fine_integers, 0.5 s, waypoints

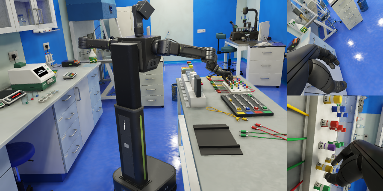R 590 -448 58, -26 -68 -68, 94 -35 0, 9, tips 13 23 104, 13 54 106, 6 36 62, -8 33 56, -18 33 50. L 281 532 204, 0 0 -100, -67 -74 0, 36, tips 13 -15 105, 20 -64 105, 6 -64 105, -8 -34 55, -18 -33 50. Base. Camera -1220 -1184 614, 69 64 -32, 66 -75 -6
59050,-44842,5802,20771,14430,-9068,942,1269,2300,10437,1296,5392,10577,569,3610,6195,-818,3327,5555,-1792,3276,4983,28125,53247,20405,-29264,11358,86,3591,1284,-1506,10472,1996,-6363,10548,568,-6350,10521,-815,-3432,5490,-1828,-3306,4969,0,0,0

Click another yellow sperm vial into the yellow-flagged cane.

59056,-44857,4992,20770,14428,-9055,0,1376,3165,10264,1433,4175,10304,569,3611,5995,-818,3377,5305,-1742,3276,4833,28103,53276,20391,-29253,11352,96,3589,1265,-1513,10490,1999,-6359,10550,566,-6436,10546,-815,-3433,5503,-1815,-3306,4973,-12,-11,-2
